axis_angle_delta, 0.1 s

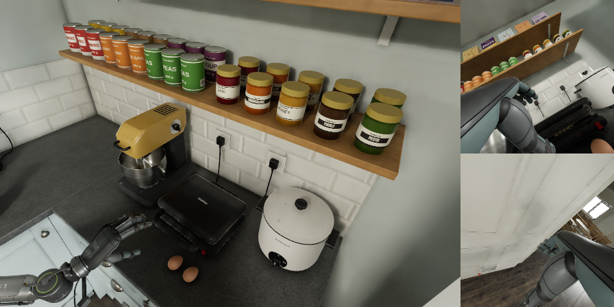R 689 -497 526, 0 0 -100, 100 0 0, 114, tips 18 -13 147, 25 124 148, 5 125 149, -15 125 145, -33 123 122. L 289 501 151, 74 46 -49, -39 -30 -87, 100, tips 18 4 148, 25 -114 149, 5 -114 149, -15 -116 145, -33 -116 126. Camera 453 -6 865, 18 78 -60, 98 -19 5

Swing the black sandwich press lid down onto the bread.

done
